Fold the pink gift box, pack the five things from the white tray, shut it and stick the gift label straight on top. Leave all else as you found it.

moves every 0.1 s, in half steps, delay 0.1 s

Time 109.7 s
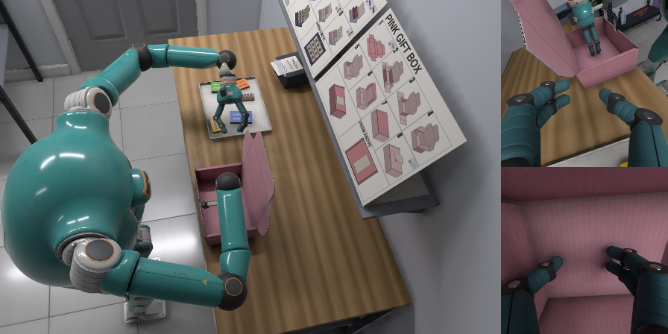C559 R502819391500600501480499598058t500462646i512537647m488537647e505762316 L507789461512551415404529504039t500529645i512473646m488473646e422766515

Rm500505501 L593506490492486556500e621490436
L579510487494490546500e607482431
Rm500505500 L553508475497496532500
L527506462499504518500
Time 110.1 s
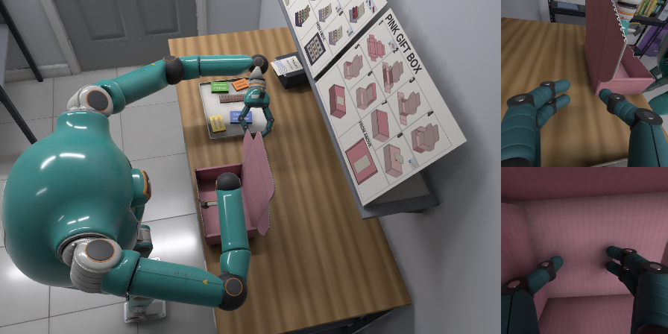C559 R502819391500600501480499598058t500462645i512537647m488537647e505762316 L526790458499547412401488494039t500529645i512473646m488472646e450765500

L507506459499508506500
L493502456499510496500
Ri500506501 L465494470501512484500
Rm500503501 L436486483502514476500
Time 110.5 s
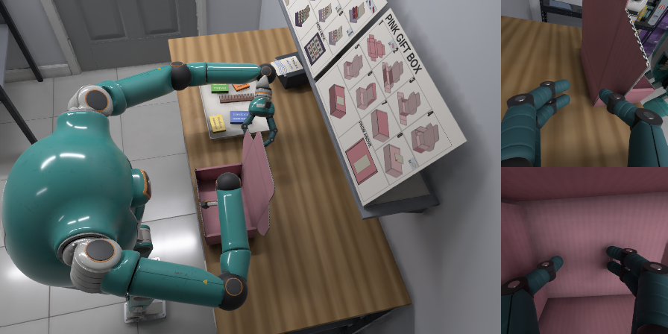C559 R502820391500600501480499598059t500462645i512537646m488539646e505762316 L525790449492547412401486501039t500529645i512473646m488472646e456765495

L432486482495512481500
Rt500500501m500502501 L448490471485512493500
L468488460481512507500
Rm500502501 L485482455479508517500t500503501e508514487
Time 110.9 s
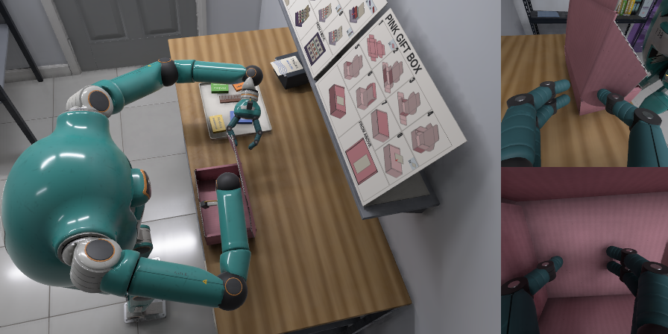C559 R502820391500600501479499598059t500461645i512537646m488539646e505762316 L512787443489543410401497511036t500526644i512473646m488472646e445769503

L500476453480496519500t500505502e508510491
L514474454486482520500t500506502
Rm500502501 L525478460495468517500t500507502
L530482465502462513500t500506502
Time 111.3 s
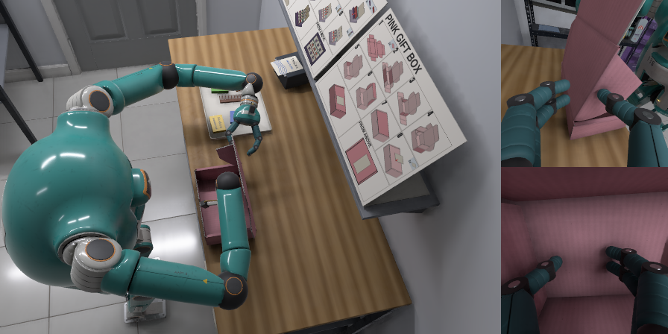C559 R502819392500600501480499598059t500460646i512536646m488538646e505762316 L513782435491531405401484505037t500527645i512473646m488472646e445772501

Rt500501500m500501501 L522492479503472507500
L511498494
Lt500499500
Rt500501500
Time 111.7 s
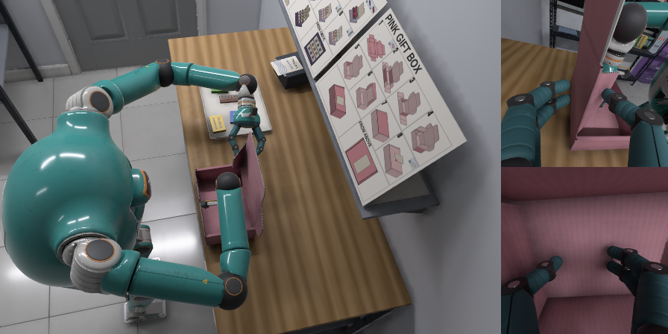C559 R502819392500600501480499598060t500461646i512538647m488539647e505762316 L516780431504532405402481490043t500533647i512473646m488472646e442772504

L506502499500498500500i500503500m500503500
Rt500502500 L507502495502494500500t500498499i500504500m500505500
Rm500500501 L508502491502492498500i500504500
L508504489502492498500i500504500m500505500
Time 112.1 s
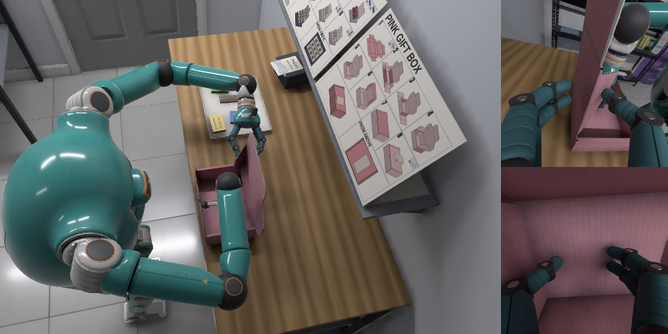C559 R502819392500600501480499598060t500461645i512538647m488539647e505762316 L517780430506532406403481487039t500532646i512475646m488475646e442772504

Ri500504501 L510504490502492498500i500504500m500505500
L508502489502492498500i500504500m500505500
L508502489503492496500i500504500m500505500
Rm500499501 L505502493i500504500m500505500
